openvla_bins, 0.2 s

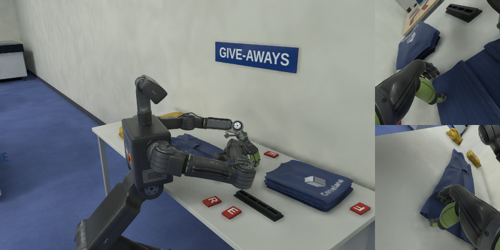R 166 262 1637, 4 94 35, -57 -26 78, 55, tips 15 12 124, 21 81 125, 4 82 125, -13 82 122, -27 84 109. L 342 222 1739, 3 94 33, -58 -25 78, 55, tips 15 -12 124, 21 -82 126, 4 -82 126, -13 -83 122, -28 -84 110. Base. Camera 828, -3 -94 -34

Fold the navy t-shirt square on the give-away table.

129 131 129 128 128 128 146 128 128 128 128 128 128 128 128 128 128 128 128 128 128 128 128 131 129 128 128 128 145 128 128 128 128 128 128 128 128 128 128 128 128 128 128 128 128 128 128
